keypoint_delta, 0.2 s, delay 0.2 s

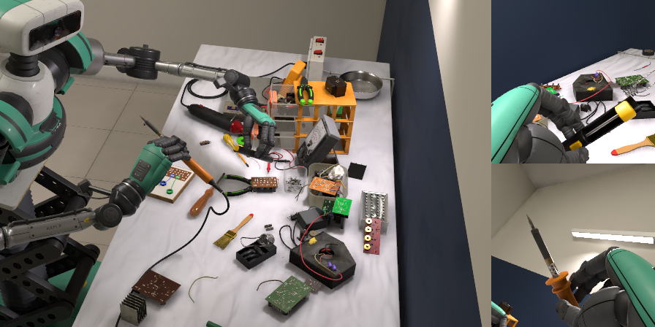R -122 877 1212, 59 34 73, 21 -94 27, 11, tips 22 40 122, 21 69 127, 4 63 127, -12 52 121, -27 57 109. L 62 1048 1466, -12 78 -62, -81 28 51, 14, tips 15 -31 124, 24 -60 125, 6 -60 126, -10 -42 56, -22 -42 51. Base. Camera 1181, 2 59 80, 100 -4 0

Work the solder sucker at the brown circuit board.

R500500500502490503497509497t498518492i499482495m501495498r499500499 L501514532521454447503462470t501489497i499505498m500505498r500500500l500500500
